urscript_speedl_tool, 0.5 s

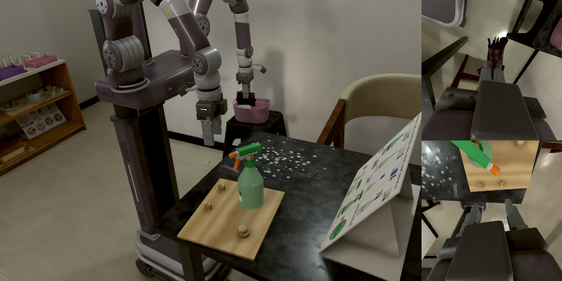R -40 484 877, -1 100 0, -34 0 -94, 56. L 117 670 1604, -1 100 0, 43 0 90, 8. Base. Camera 1488, -5 49 87, 100 10 0

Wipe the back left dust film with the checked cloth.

speedl(in_tool([0.001, 0.001, 0.001, 0.00, 0.00, 0.00]), a=5) # right
rq_move(102) # right
speedl(in_tool([-0.104, -0.248, -0.011, 0.11, 0.07, 0.99]), a=5) # left
rq_move(239) # left
set_base([0.000, 0.000, 0.000])
